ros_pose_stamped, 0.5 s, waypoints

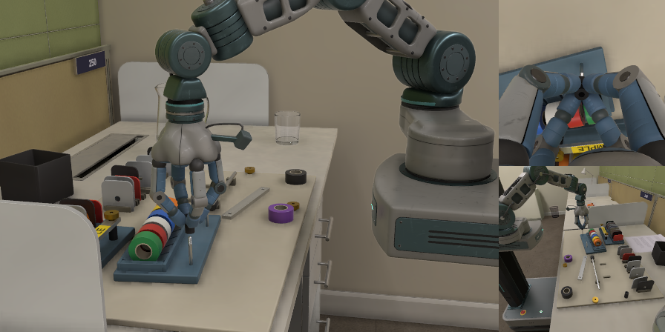R 466 153 117, 0 1 -100, 78 62 1, 10, tips 0 -15 156, 15 0 156, 0 14 157, -15 0 156. Base. Camera 138 1038 480, 24 -93 -29, -97 -24 -1
pose: {position: {x: 0.4660, y: 0.1533, z: 0.1170}, orientation: {x: 0.434, y: 0.901, z: 0.003, w: 0.000}}
gripper: {position: 0.0104}
thumb: {thumb_x: 0.0000, thumb_y: -0.0151, thumb_z: 0.1563}
index: {index_x: 0.0145, index_y: 0.0000, index_z: 0.1563}
middle: {middle_x: 0.0000, middle_y: 0.0143, middle_z: 0.1569}
ring: {ring_x: -0.0150, ring_y: 0.0000, ring_z: 0.1562}
base: {forward: 0.0000, left: 0.0000, turn_left: 0.000}

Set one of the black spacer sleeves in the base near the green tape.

pose: {position: {x: 0.4659, y: 0.1537, z: 0.1119}, orientation: {x: 0.434, y: 0.901, z: 0.003, w: 0.000}}
gripper: {position: 0.0000}
thumb: {thumb_x: 0.0000, thumb_y: -0.0095, thumb_z: 0.1539}
index: {index_x: 0.0043, index_y: -0.0010, index_z: 0.1512}
middle: {middle_x: 0.0000, middle_y: 0.0031, middle_z: 0.1515}
ring: {ring_x: -0.0065, ring_y: -0.0010, ring_z: 0.1519}
